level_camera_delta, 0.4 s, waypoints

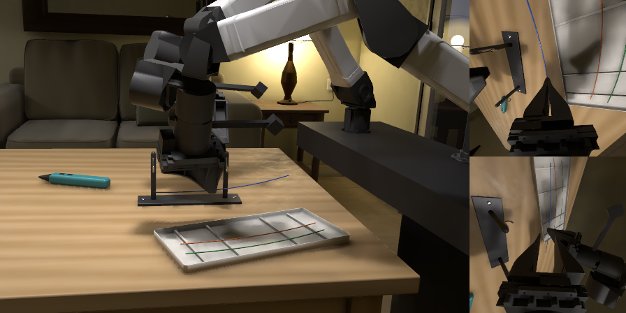R -13 198 897, 13 74 -66, 19 -67 -71, 28. L -28 259 819, -9 93 36, 30 37 -88, 1. Camera 329, 1 24 97, 100 -4 0

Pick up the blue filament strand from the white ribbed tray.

R500500500500500500500 L483474525528509510499
